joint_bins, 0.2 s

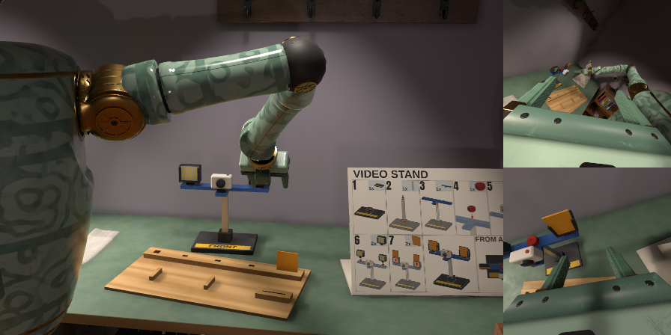R joints 31 106 -63 115 31 -32 -82, 399 -579 220, 67 -27 -69, -37 -93 0, 69. L joints 53 49 -31 119 -72 60 -32, 407 82 486, 3 -99 -10, -92 -7 39, 110. Torso joints 400. Camera -889 -308 626, 95 -17 -27, -17 -99 1

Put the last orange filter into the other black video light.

145 126 81 129 69 123 183 159 128 128 128 128 128 128 128 255 128
